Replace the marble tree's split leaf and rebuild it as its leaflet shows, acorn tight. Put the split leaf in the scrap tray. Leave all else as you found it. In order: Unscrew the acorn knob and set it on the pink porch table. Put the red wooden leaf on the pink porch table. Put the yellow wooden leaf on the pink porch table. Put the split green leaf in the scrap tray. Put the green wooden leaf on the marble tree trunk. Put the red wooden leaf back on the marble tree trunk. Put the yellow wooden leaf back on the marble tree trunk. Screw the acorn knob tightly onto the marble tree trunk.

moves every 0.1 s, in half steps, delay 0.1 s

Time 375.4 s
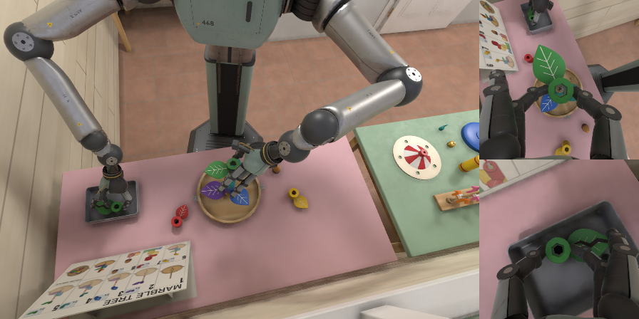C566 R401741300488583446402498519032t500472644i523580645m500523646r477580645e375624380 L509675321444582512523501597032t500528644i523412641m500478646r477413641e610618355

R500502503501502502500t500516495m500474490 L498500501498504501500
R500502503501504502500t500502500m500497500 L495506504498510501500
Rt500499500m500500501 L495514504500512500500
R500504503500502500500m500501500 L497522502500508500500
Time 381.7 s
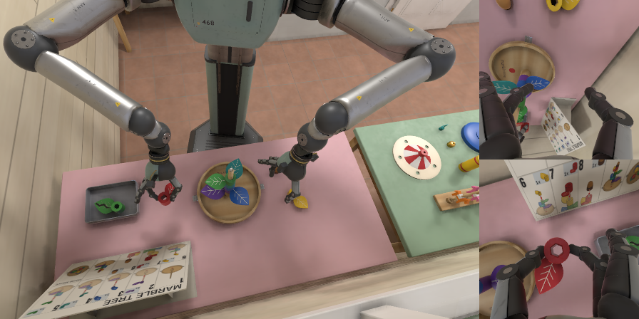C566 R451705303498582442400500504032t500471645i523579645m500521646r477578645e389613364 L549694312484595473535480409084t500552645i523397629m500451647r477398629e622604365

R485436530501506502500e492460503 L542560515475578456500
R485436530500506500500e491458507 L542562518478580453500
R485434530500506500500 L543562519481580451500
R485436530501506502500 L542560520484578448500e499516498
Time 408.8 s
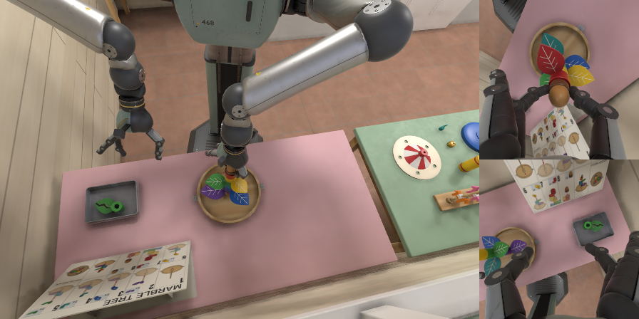C566 R442667323496586450400500507084t500448645i523603629m500550646r477599632e381575380 L509684322499600500562500422027t500523644i523412641m500479646r477412640e569573347

L501498504497614500500
L501498504497614500500r500505502e488490504
L501498504499612498500e496502498
L501498504499610498500
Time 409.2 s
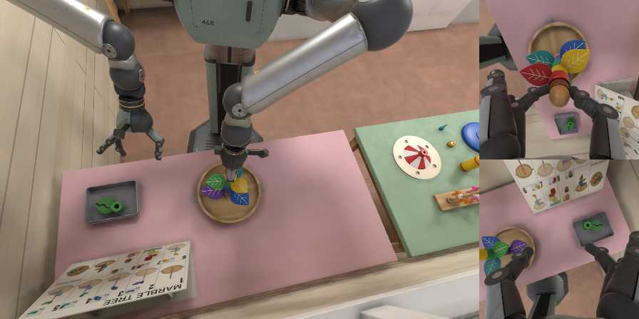C566 R441667323496586450400500507084t500448645i523603629m500550646r477599632e381575380 L509684322499600500482500402027t500523644i523411640m500479646r477419643e567569349

L501498504497612500500e499502498
L501498504497612500500e502504499
L501498504500612500500e499506498
L501498504500612500500e497500500
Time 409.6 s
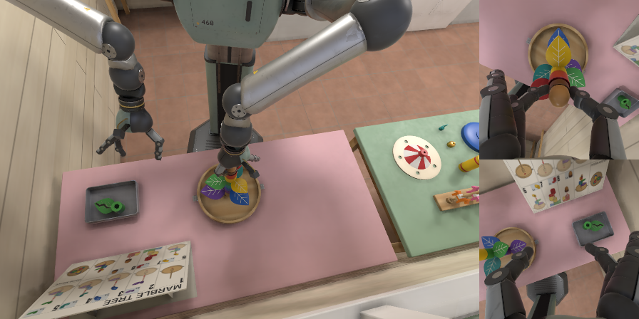C566 R441667323496586450400500507084t500448645i523603629m500550646r477599632e381575380 L509684322500600500415500447027t500523644i523411640m500479646r477421644e567569349

L501498504497614500500e502506496
L501498504497614500500
L502498503498614501500e502504499
L502498503498612501500
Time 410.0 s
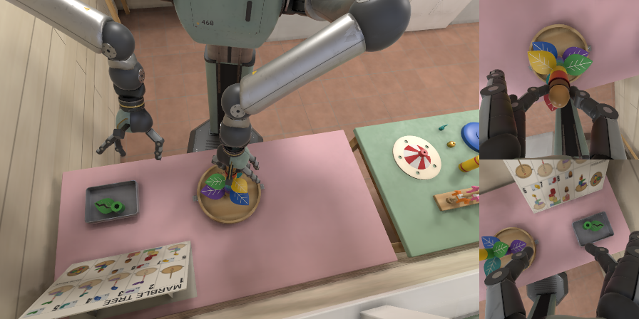C566 R441667323496586450400500507084t500448645i523603629m500550646r477599632e381575380 L509684322500600500404500529027t500523644i523411640m500479646r477421644e566569349

L502498503500612500500
L502498503499612498500
L502498503497604500500
L502498503498564501500
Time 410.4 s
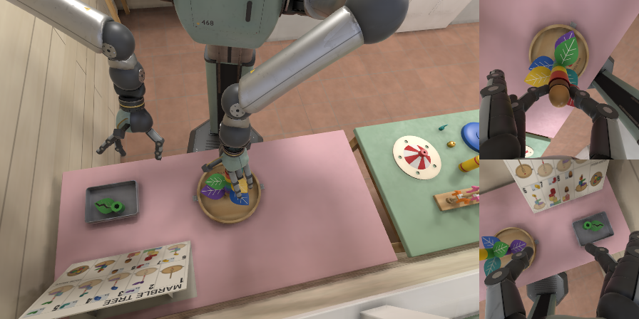C566 R441667323496586450400500507084t500448645i523603629m500550646r477599632e381575380 L509684322500600500458500591027t500523644i523411640m500479646r477421644e563566350

L502498503501522502500
hold
L502498503500500500500
Lt500479492m500533485
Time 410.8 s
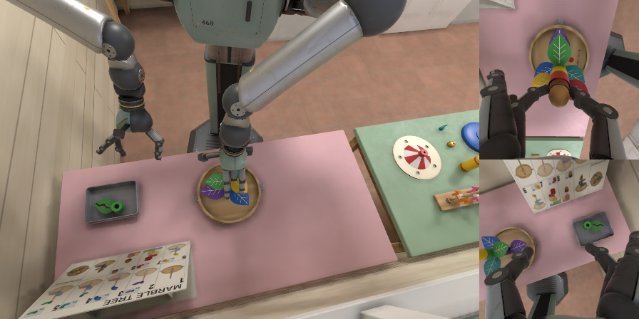C566 R441667323496586450400500507084t500448645i523603629m500550646r477599632e381575380 L509684322500600500485500599027t500523644i523411640m500479646r477421644e562564351

L502498503500498500500t500493498m500512497
L502498503500496500500t500501500m500500501
L502498503500494500500m500500499
L502498503500488500500t500501500m500500499
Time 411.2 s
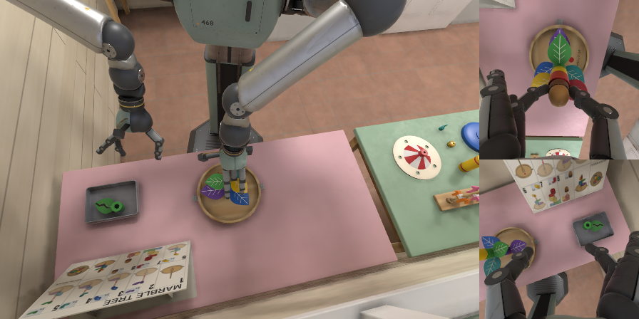C566 R441667323496586450400500507084t500448645i523603629m500550646r477599632e381575380 L509684322500600500484500599029t500524644i523411640m500477647r477421644e562564351

L504500502501452502500m500500499
L503498500501410502500t500503500m500499500
L504498502501392502500t500505500m500497500
L502498503500388500500
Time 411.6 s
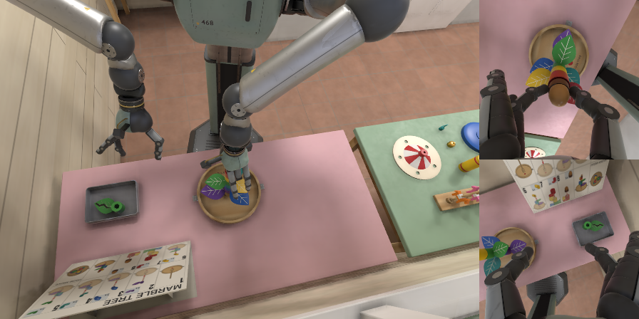C566 R441667323496586450400500507084t500448645i523603629m500550646r477599632e381575380 L509684322500600500450500587033t500526644i523411640m500475646r477421644e565567350

L502500503502388499500t500502500i500496497m500497500r500492496
L502500503503386500500i500493495r500484491
L502500503501388502500i500493494r500484490e515526490
L501498502500390500500t500501500i500493494r500486490
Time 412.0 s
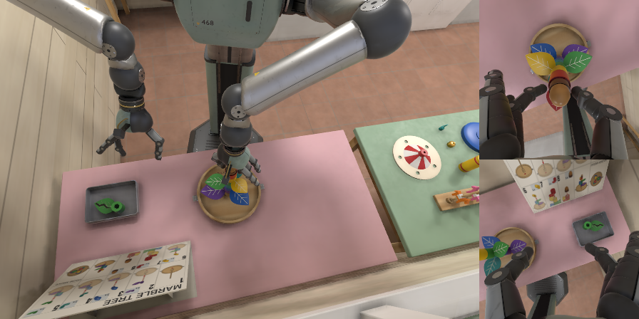C566 R441667323496586450400500507084t500448645i523603629m500550646r477599632e381575380 L509684322500600501402499520039t500529644i523408638m500472647r477414641e569573347

L502498503500388500500r500490493
L502498503501388502500
L501498502501388502500r500496497
L501498502501390502500e505522493
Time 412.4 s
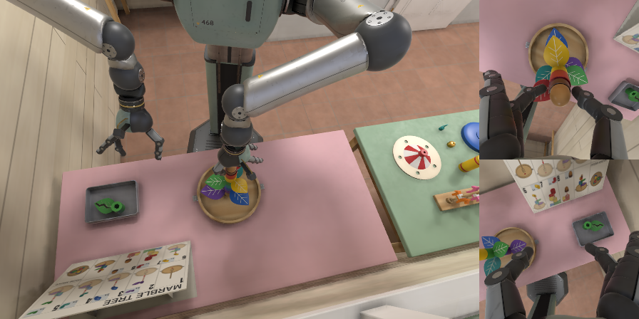C566 R441667323496586450400500507084t500448645i523603629m500550646r477599632e381575380 L509684322499600500420499440040t500530644i523406636m500472647r477399630e573579345

L501500504501388502500
L501500504502388499500
L501500502502388499500
L501498502501388502500e499506498
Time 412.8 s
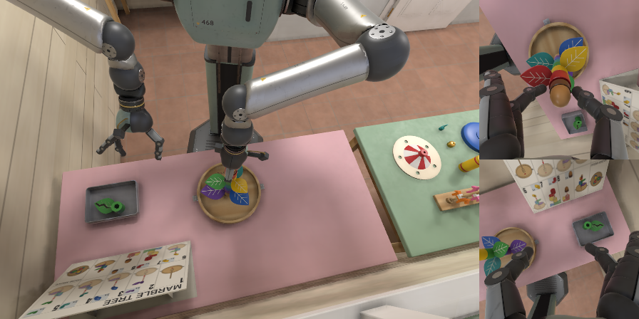C566 R441667323496586450400500507084t500448645i523603629m500550646r477599632e381575380 L509684322499600500491500400041t500530644i523406636m500472647r477397629e575584344

L501498502501388502500e498494501
L500498503501390502500e494500499
L501498504501390502500e494500499
L502498503501388502500
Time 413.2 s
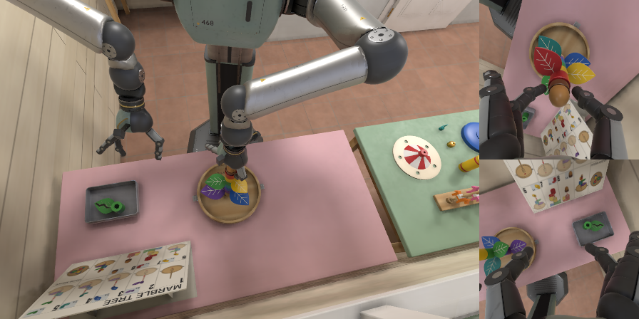C566 R441667323496586450400500507084t500448645i523603629m500550646r477599632e381575380 L508684322499600499568500426041t500530644i523406636m500472647r477397629e575585344

L501498502503390500500e492498499
L501500502503390500500e492496499
L501498502500388500500e494500499
L501500502500390500500e497500500
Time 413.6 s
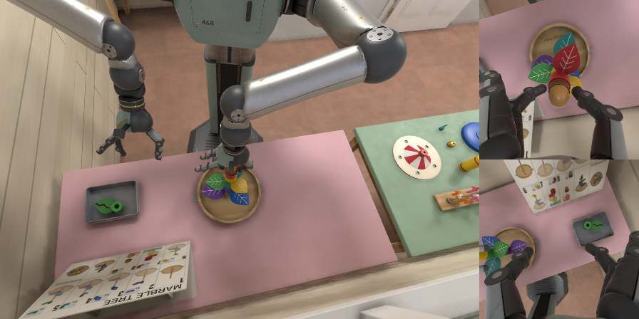C566 R441667323496586450400500507084t500448645i523603629m500550646r477599632e381575380 L508684322500600500600500502041t500530644i523406636m500472647r477397629e574584343

L501498502501388502500
L502498503501388502500e500498500
L504500502501386502500
L501496502500396500500e500510497
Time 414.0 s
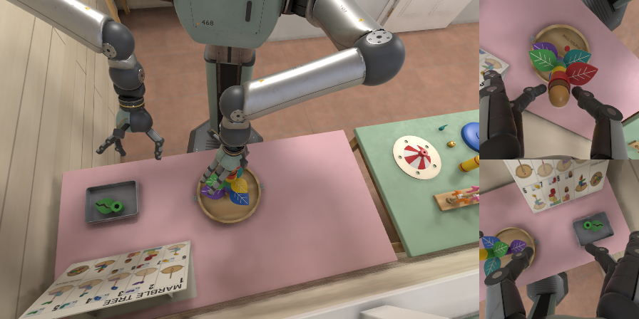C566 R441667323496586450400500507084t500448645i523603629m500550646r477599632e381575380 L508684322500600500566500575041t500530644i523406636m500472647r477397629e574585343

L502498503500434500500
L501498502500478500500
hold
hold
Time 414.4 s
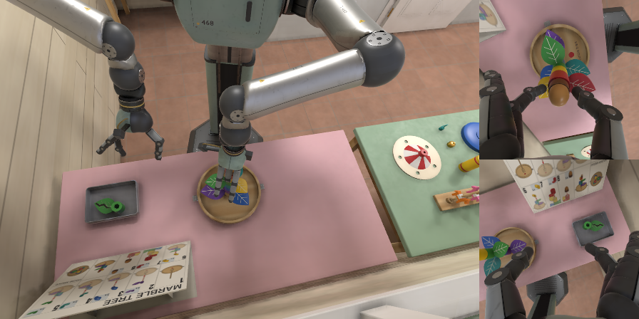C566 R441667323496586450400500507084t500448645i523603629m500550646r477599632e381575380 L508684322500600500521500598041t500530644i523406636m500472647r477397629e574586343

L502498503500502500500t500499500i500492493m500502500
L502498503500504500500t500496500m500505500
L502498503500506500500t500492500m500508500
L502500503500512500500t500490500m500510500
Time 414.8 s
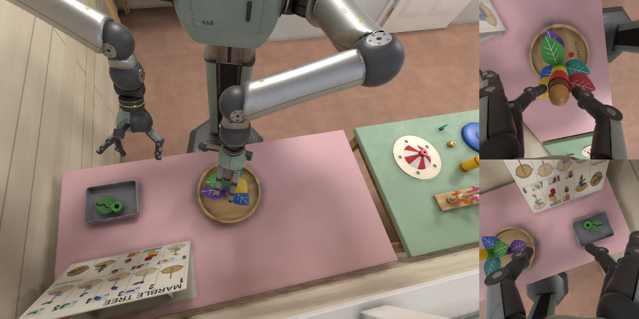C566 R441667323496586450400500507084t500448645i523603629m500550646r477599632e381575380 L508684322500600500522500597038t500529644i523403634m500474647r477397629e574586343

L501500502500550500500t500499500m500503499
L500498503500590500500t500492497i500498498m500517493r500502502e492480503
L501498504498608501500t500481492i500501501m500532484r500505504
L501498504498612501500t500474488i500504503m500540478r500508506e492476506
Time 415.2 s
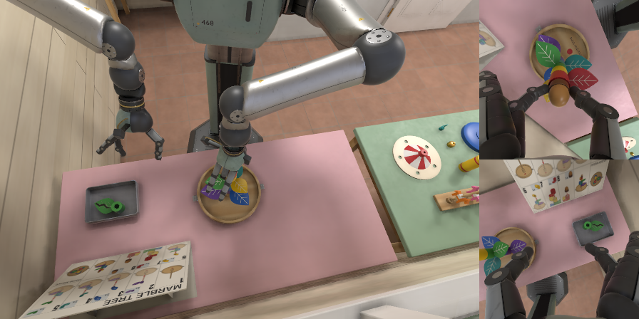C566 R441667323496586450400500507084t500448645i523603629m500550646r477599632e381575380 L508684322500600500556500583030t500525645i523402633m500477646r477398629e574584343

L501496504497612500500i500505504r500507505
L501496504497614500500t500473488i500505504m500541478r500506505e485474507
L501496504500612500500i500506504r500507504
L501496504500612500500i500504503r500507504e483474508
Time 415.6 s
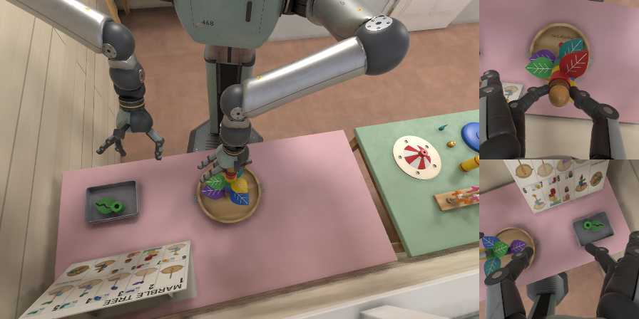C566 R441667323496586450400500507084t500448645i523603629m500550646r477599632e381575380 L508684322500600499599500514027t500523644i523407637m500479646r477406636e572579345

L501496504499612498500r500507504
L501496504497612500500i500503502r500507504
L501496504498612501500i500501501m500540478r500507504e482474509
L501496504500612500500r500507504
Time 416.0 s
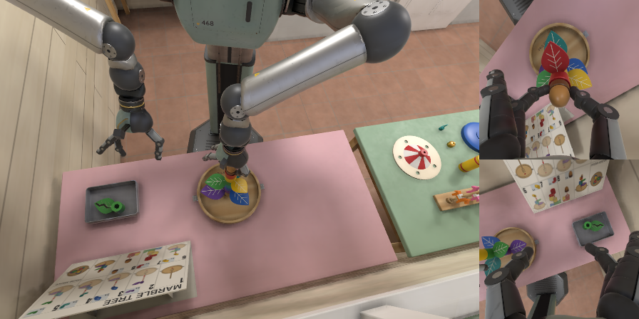C566 R441667323496586450400500507084t500448645i523603629m500550646r477599632e381575380 L508684322500600500576500435027t500524644i523411640m500479646r477414641e569573347

L501496504499614498500
L501496504497612500500e494496502
L501496504497610500500e502504499
L502496503498614501500e499502498
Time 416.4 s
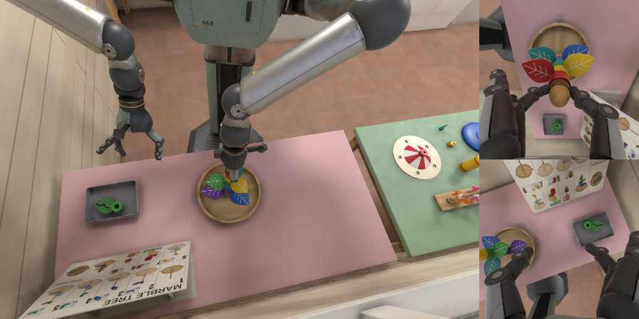C566 R441667323496586450400500507084t500448645i523603629m500550646r477599632e381575380 L509684322500600500503500400027t500524644i523412641m500479646r477421645e566569349

L502496503500612500500e500504497
L501496504497612500500
L501498504497610500500e499502498
L502496503497612500500e499504498
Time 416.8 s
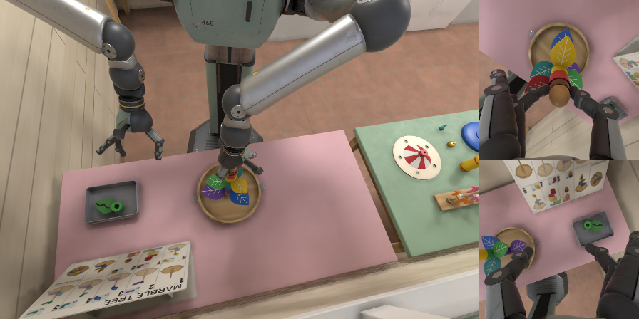C566 R441667323496586450400500507084t500448645i523603629m500550646r477599632e381575380 L509684322500600501427500431027t500524644i523413641m500479646r477421645e566569349

L502496503498612501500e503508498
L502498503498612501500
L502498503498610501500e499502498
L502496503497610500500e500506497
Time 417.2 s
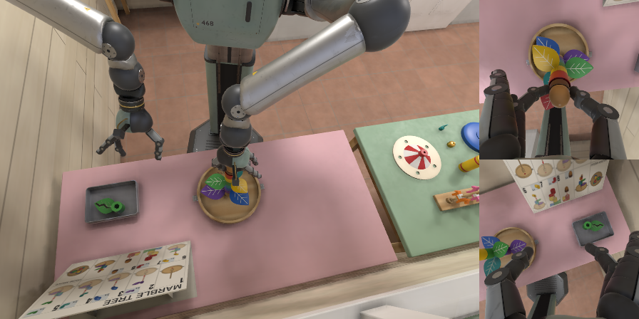C566 R441667323496586450400500507084t500448645i523603629m500550646r477599632e381575381 L509685322500600501400500509027t500524644i523413641m500479646r477421645e566569349

L502496503497612500500e502508496
L502498503500614500500
L502498503500612500500
L502496503498606501500
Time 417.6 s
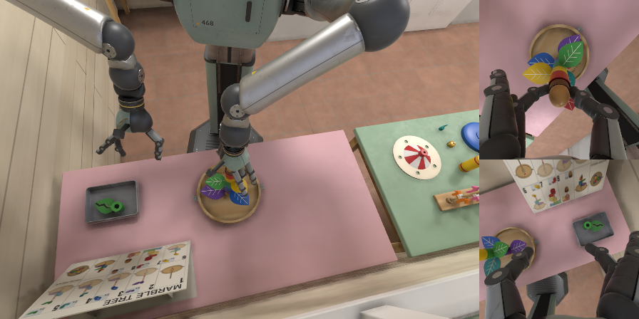C566 R441667323496586450400500507084t500448645i523603629m500550646r477599632e381575380 L509685322500600500450500586027t500524644i523413641m500479646r477421645e564567349

L502496503500564500500
hold
hold
hold
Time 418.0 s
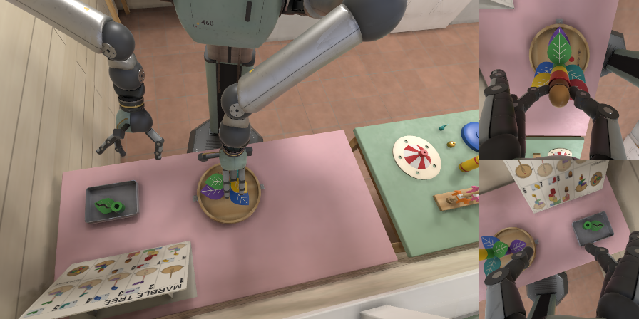C566 R441667323496586450400500507084t500448645i523603629m500550646r477599632e381575380 L509685322501600500487500599027t500523644i523413641m500479646r477421645e563566350

hold
Lt500479492m500532486r500501500
L502498503500496500500t500493498i500499500m500512497r500501500
Lt500501500m500501500r500499500
L502498503500488500500m500500499r500499500
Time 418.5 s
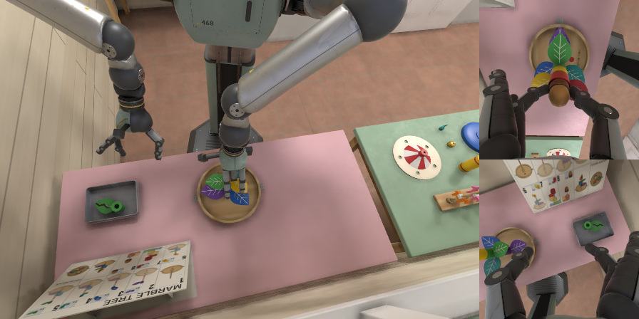C566 R441667323496586450400500507084t500448645i523603629m500550646r477599632e381575380 L509684322501600500484500599028t500524644i523413641m500478646r477422645e563566350

L502498503501448502500t500501500m500500499
L502498503501408502500
L504498502501388502500t500503500m500499500
L504500502500384500500t500504500m500498500e516528488
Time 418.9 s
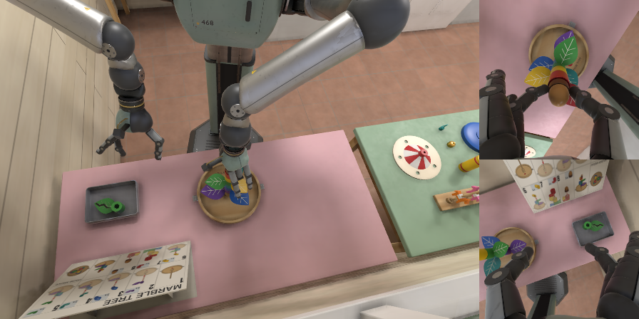C566 R441667323496586450400500507084t500448645i523603629m500550646r477599632e381575380 L509684322500600501441500581032t500526644i523412641m500476646r477421645e566568349

L502500503500386500500i500500501m500497500
L501498504500386500500r500497499
L502498503501384502500i500493495m500498500r500488493
L501498502501384502500i500490493r500487492e511526491
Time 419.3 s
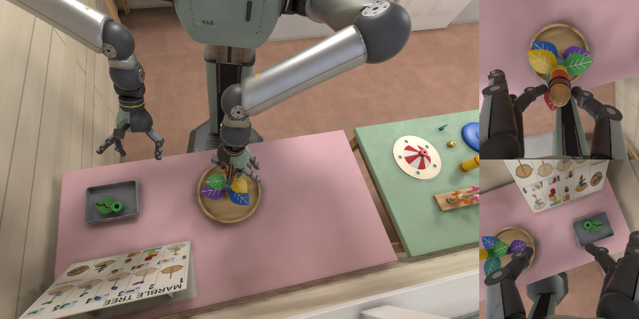C566 R441667323496586450400500507084t500448645i523603629m500550646r477599632e381575380 L509684322500600500400500509038t500529644i523412641m500473646r477419644e570574346

L501498502502384499500i500491494m500499500r500483488
L501498502502384499500
L502500503501384502500t500501501i500495495r500491493
L502500503501388502500r500495496
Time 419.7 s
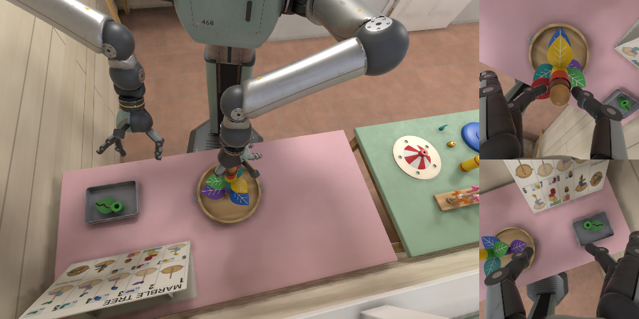C566 R441667323496586450400500507084t500448645i523603629m500550646r477599632e381575380 L509684322500600501430500429040t500529644i523403635m500472646r477402633e573580345

L501498504500388500500i500493494r500497497e503520495
L501498502500386500500
L500500503500386500500e496504498
L500500503503384500500i500498498
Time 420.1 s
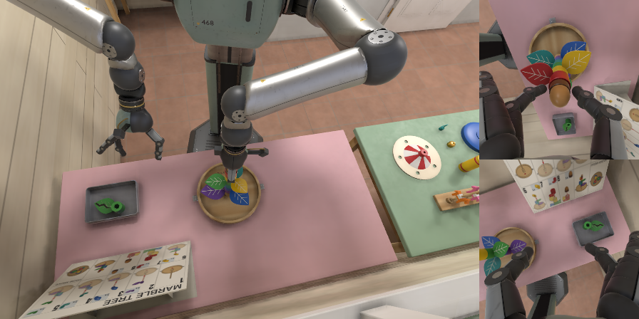C566 R441667323496586450400500507084t500448645i523603629m500550646r477599632e381575380 L509684322499600500508500400041t500531645i523398630m500472646r477398630e575585343

L500496503501388502500e494500499
L501498502501386502500e496496501
L501498502500386500500e496502498
L502498503500394500500e494498499
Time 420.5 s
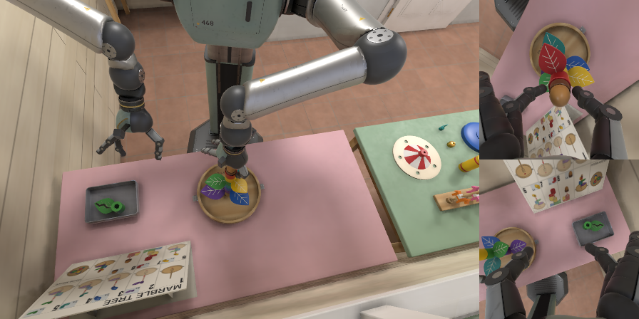C566 R441667323496586450400500507084t500448645i523603629m500550646r477599632e381575380 L508684322500600500580500440041t500531645i523398629m500472646r477398629e575585343

L502498503501432502500
hold
hold
hold
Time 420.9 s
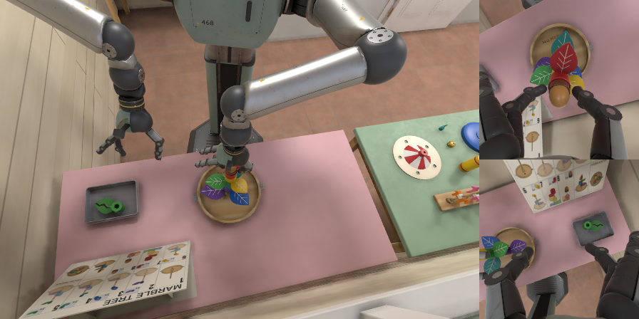C566 R441667323496586450400500507084t500448645i523603629m500550646r477599632e381575380 L508684322499600500597500477041t500531645i523398629m500472646r477398629e575585343

L501498502500502500500t500496500m500503501
L501498502500504500500t500492500m500506501
L501498502500506500500t500490500m500509500
L501498502500512500500t500494500m500502500
L501498502499550498500t500492497i500502502m500513495r500502502e490484503
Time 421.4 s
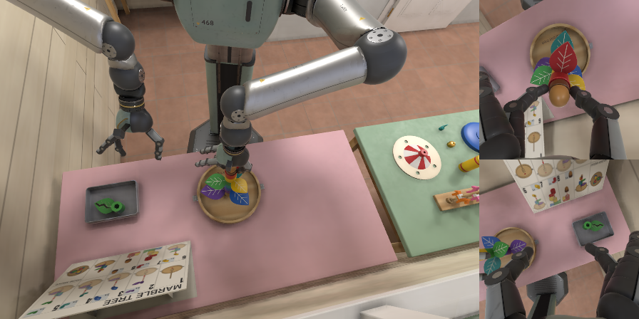C566 R441667323496586450400500507084t500448645i523603629m500550646r477599632e381575380 L508684322500600500597500475031t500525645i523398629m500477647r477398629e574585343

L501498502499590498500t500482492i500506505m500529487r500504503
L501498502500610500500t500472487m500541477r500506505
L501498502500612500500t500473487i500506505r500506505e487476506
L501498502498614501500t500471487i500506505m500541477r500506505
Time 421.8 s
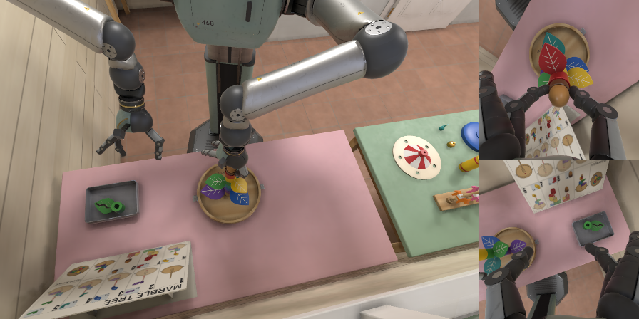C566 R441667323496586450400500507084t500448645i523603629m500550646r477599632e381575380 L508684322500600501569500427027t500523645i523402633m500478646r477401632e573581344

L501496504498612501500t500472487i500506505r500507505e486472508
L501496504498612501500i500507505r500507504
L501498504499614498500r500507504
L501496504499610498500r500507504e476472509
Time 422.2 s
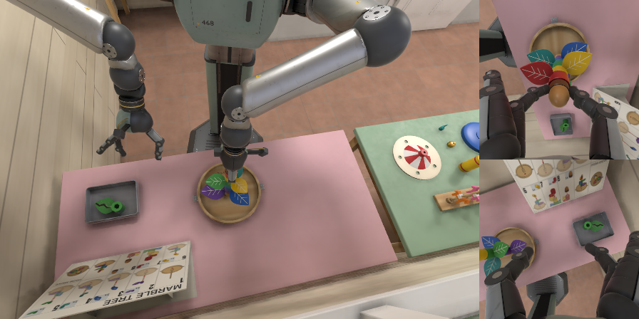C566 R441667323496586450400500507084t500448645i523603629m500550646r477599632e381575380 L509685322500600501489501401027t500523644i523408638m500479646r477409638e570575346

L501496504497612500500i500502501r500506504
L501498504498612501500i500502501r500506503
L502496503500606500500i500502501r500506503e494496502
L502496503500564500500i500503502r500506503
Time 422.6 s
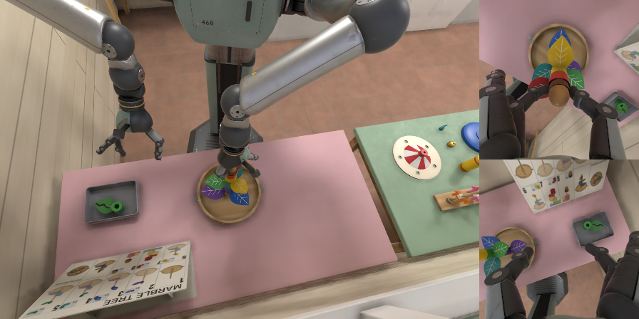C566 R441667323496586450400500507084t500448645i523603629m500550646r477599632e381575380 L509685322500600501419501442027t500523644i523413641m500479646r477417642e566569348

L502496503498524501500
hold
L504496505500502500500
hold
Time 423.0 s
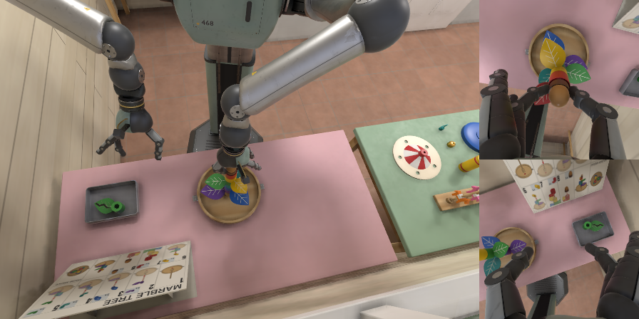C566 R441667323496586450400500507084t500448645i523603629m500550646r477599632e381575380 L509685322500600500406500467027t500523644i523415642m500478646r477422645e566570348

Li500499499
L502496503498508501500
L502496503498550501500
L502496503500586500500i500502501
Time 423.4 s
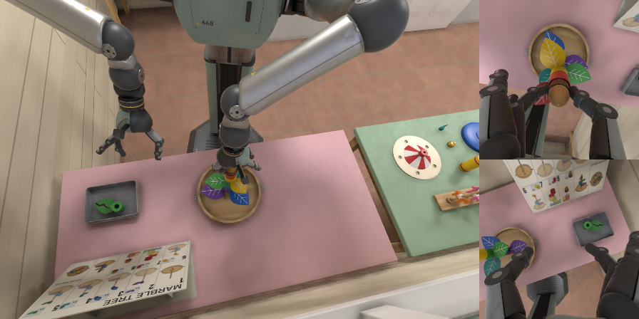C566 R441667323496586450400500507084t500448645i523603629m500550646r477599632e381575380 L509685322501600501405501469027t500523644i523415642m500478646r477423645e566569348

L502496503499566498500
L502498506500526500500
Li500503501
L504498505
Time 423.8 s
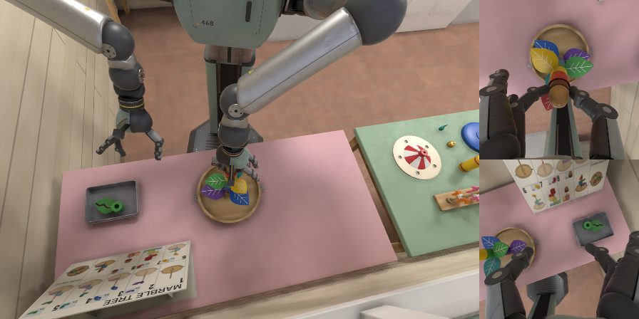C566 R441667323496586450400500507084t500448645i523603629m500550646r477599632e381575380 L509684322501600500401501511027t500523644i523417643m500478646r477423645e564567350

L504498505500510500500
L504498505500550500500i500503501
L502498503500588500500
L504498505500566500500
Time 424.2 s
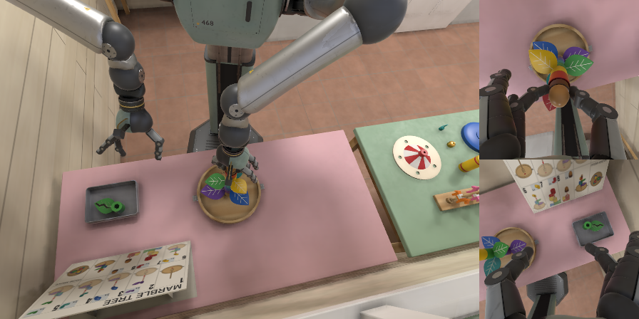C566 R441667323496586450400500507084t500448645i523603629m500550646r477599632e381575380 L509684322501600500403501526027t500523644i523420644m500479646r477423645e563566350

L505498509500526500500
hold
hold
L507498509500500500500t500478491m500532485
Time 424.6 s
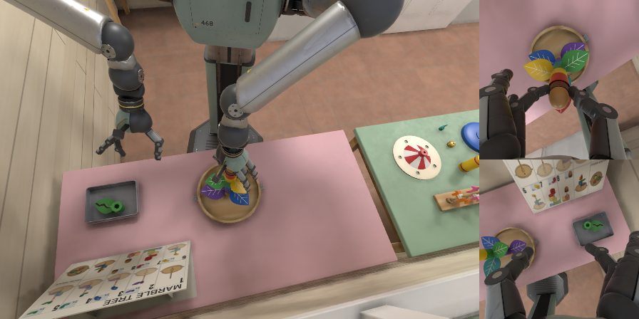C566 R441667323496586450400500507084t500448645i523603629m500550646r477599632e381575380 L508684321501600499415501553026t500523644i523421645m500479646r477423645e561564351

L506498508500498500500t500492498m500512497
Lt500501500m500500501
Lm500499500
L505500506
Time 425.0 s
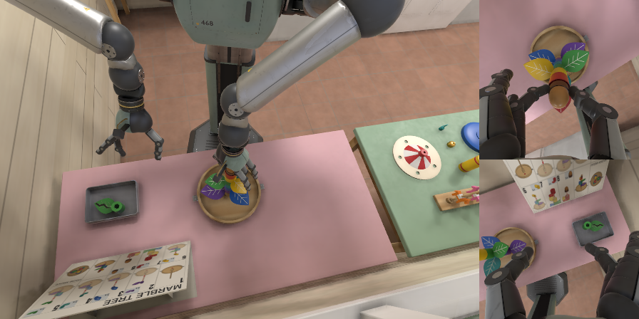C566 R441667323496586450400500507084t500448645i523603629m500550646r477599632e381575380 L508684321501600499414501552029t500524645i523421645m500478647r477423645e562564351

L504498505t500500499m500500499
L504488502t500502499m500499499e513510494
L503470500t500507500i500492496m500494500r500492496e523512494
L503448500t500512500i500484491m500489500r500486492e525498503
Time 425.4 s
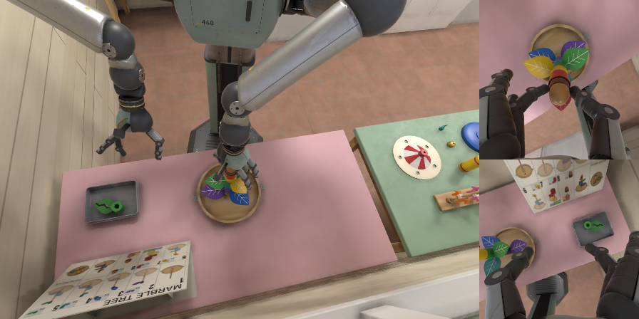C566 R441667323496586450400500507084t500448645i523603629m500550646r477599632e381575380 L509683322501600500415501552033t500526644i523422645m500476646r477423645e563565351

L507432502500498500500t500513500i500484490m500488500r500486492
L525430503494492499500t500512500i500485490m500488500r500487491
L547438501487486500500t500512500i500490493m500489500r500489493
L573458498480478501500t500512500i500493495m500488500r500492494
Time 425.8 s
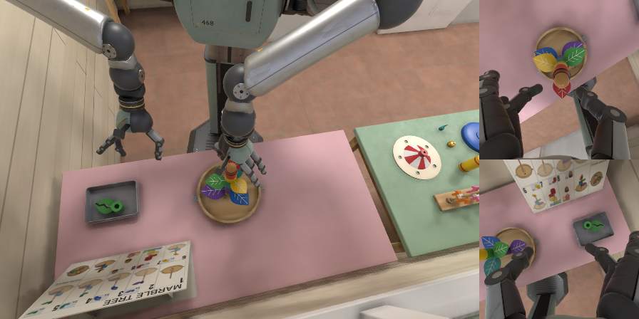C566 R441667323496586450400500507084t500448645i523603629m500550646r477599632e381575380 L511670321501600498413502550056t500538644i523405635m500464646r477408637e570560354

L597472494474472500500t500511500m500490500r500494495
L607484494471470502500m500493500e599508531
L612492493470468504500i500498498r500498498e606524531
L612498493470468504500e609540531
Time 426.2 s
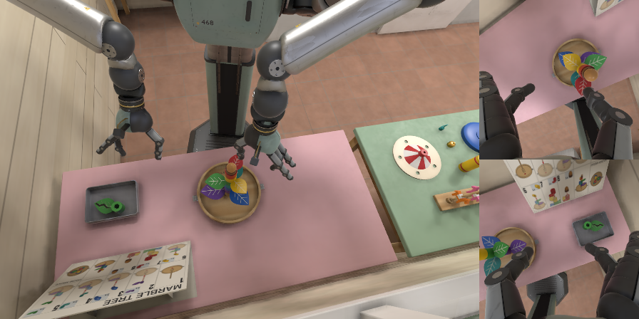C566 R441667323497586450400500507084t500448645i523603629m500550646r477599632e381575380 L530664320502598480405508531080t500550645i523399631m500452647r477402633e589557362

L607498494471470505500e610556532
L599500496472474507500r500495495e602560539
L589502496477478506500
L564502497485486504500
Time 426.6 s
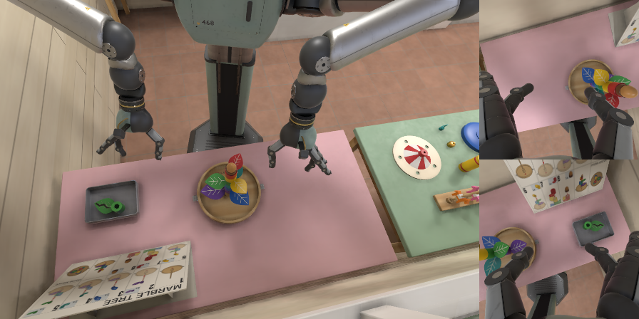C566 R442667323496586450400500507084t500448645i523603629m500550646r477599632e381575380 L555663317504590458400507506083t500551645i523399631m500450647r477403634e617570373

L538500500493494501500
L516498500
L503498500
hold
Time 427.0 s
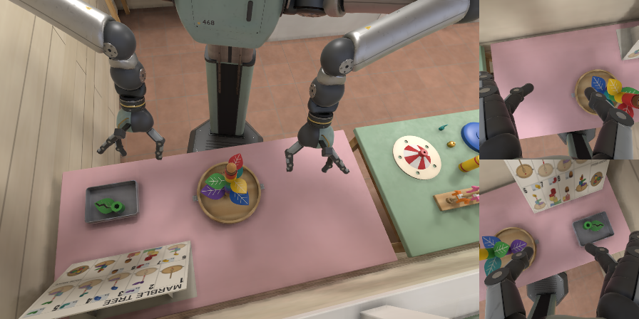C566 R442667323496586450400500507084t500448645i523603629m500550646r477599632e381575380 L563664316505588453400506501083t500552645i523399631m500450647r477402634e622573376

hold
hold
hold
hold
